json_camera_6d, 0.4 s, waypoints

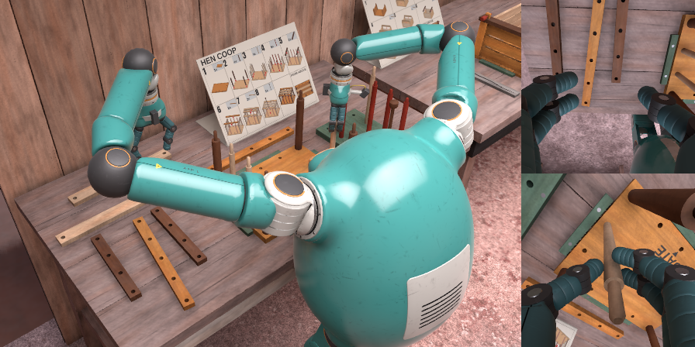R 218 -143 1669, -2 78 63, -9 62 -78, 10, tips 0 -13 145, 12 12 146, -12 16 146. L -259 -55 1374, 0 76 65, 79 -40 47, 56, tips 0 37 146, 12 -36 147, -12 -36 147. Base. Camera 1179, -1 -76 -65
{"right": {"position": [0.218, -0.143, 1.669], "rotation": [0.996, 0.069, -0.054, -0.086, 0.623, -0.778], "gripper": 0.010, "thumb": [0.000, -0.013, 0.145], "index": [0.012, 0.012, 0.146], "middle": [-0.012, 0.016, 0.146]}, "left": {"position": [-0.259, -0.055, 1.374], "rotation": [-0.615, -0.513, 0.599, 0.788, -0.400, 0.467], "gripper": 0.056, "thumb": [0.000, 0.037, 0.146], "index": [0.012, -0.036, 0.147], "middle": [-0.012, -0.036, 0.147]}, "base": [0.000, 0.000, 0.000]}

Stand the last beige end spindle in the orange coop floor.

{"right": {"position": [0.223, -0.243, 1.588], "rotation": [0.996, 0.068, -0.056, -0.087, 0.631, -0.771], "gripper": 0.030, "thumb": [0.000, -0.024, 0.145], "index": [0.012, 0.023, 0.147], "middle": [-0.012, 0.023, 0.146]}, "left": {"position": [-0.260, -0.055, 1.374], "rotation": [-0.615, -0.513, 0.598, 0.788, -0.400, 0.467], "gripper": 0.055, "thumb": [0.000, 0.037, 0.146], "index": [0.012, -0.036, 0.147], "middle": [-0.012, -0.036, 0.147]}, "base": [0.000, 0.000, 0.000]}
